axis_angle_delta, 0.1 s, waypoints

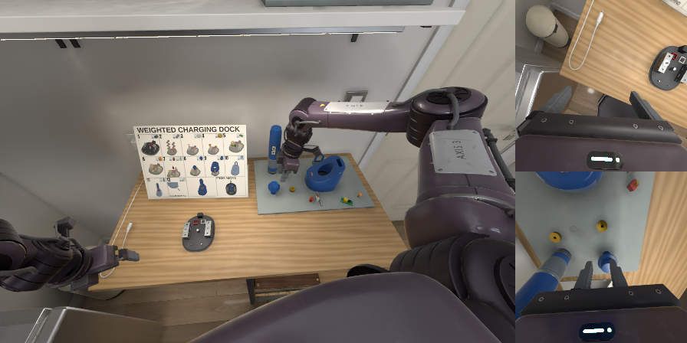R 536 -317 104, 5 15 -99, -94 34 0, 31. L 412 268 136, 24 0 -97, 0 -100 0, 110. Base. Camera 128 -32 674, 61 -27 -75, -40 -92 0

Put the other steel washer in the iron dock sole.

right position: 3.4 -5.3 -3.3; rotation: 0.89 -0.34 0.32 1.6
left position: 0.0 0.0 0.0
base: 0.1 0.0 0.0
